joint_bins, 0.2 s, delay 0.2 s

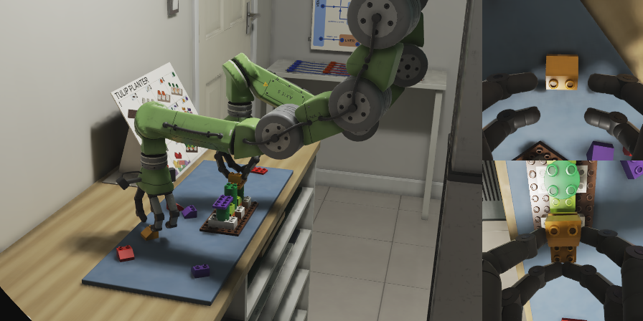R joints -18 -7 31 94 108 162 125, 431 -82 110, 0 1 -100, 100 1 0, 25, tips 18 -19 146, 18 22 146, -18 5 141, -18 -6 142. L joints -8 11 39 43 143 113 -73, 567 129 36, 0 0 -100, 73 -69 0, 42, tips 19 29 130, 18 -29 130, -18 -29 130, -18 29 130. Torso joints 731. Base. Camera -14 1462 724, 26 -90 -34, -96 -28 1

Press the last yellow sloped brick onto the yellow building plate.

128 130 123 130 131 124 131 21 128 128 128 128 128 128 128 128 128 128 128 128 128 129 125 127 130 124 130 63 128 122 128 128 135 128 128 134 128 128 122 128 128 128 128 128
